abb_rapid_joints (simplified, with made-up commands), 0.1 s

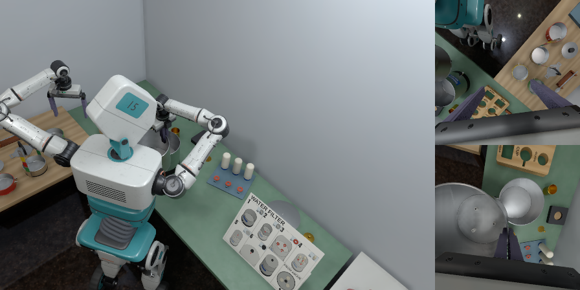R joints 120 22 -100 104 -68 86 16, 403 -56 306, 7 -4 -100, 89 -45 8, 3. L joints 10 116 19 113 -54 104 -131, 302 386 406, 0 0 -100, -32 95 0, 128. Torso joints 354. Base. Camera -756 -521 1586, 69 11 -72, 28 -95 11
T_ROB_R: MoveAbsJ [119.8,21.5,-100.4,104.2,-67.5,86.1,16.3], v10, fine, tool0;
T_ROB_R: g_MoveTo 3.4;
T_ROB_L: MoveAbsJ [9.9,115.8,19.1,113.5,-53.8,104.1,-130.8], v10, fine, tool0;
T_ROB_L: g_MoveTo 128.0;
Set_torso [353.6];
Set_base [0.0,0.0,0.0];

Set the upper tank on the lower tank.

T_ROB_R: MoveAbsJ [118.5,20.8,-100.5,99.8,-67.6,86.9,12.9], v200, fine, tool0;
T_ROB_R: g_MoveTo 0.5;
T_ROB_L: MoveAbsJ [9.9,115.8,19.0,113.5,-53.9,104.1,-130.8], v10, fine, tool0;
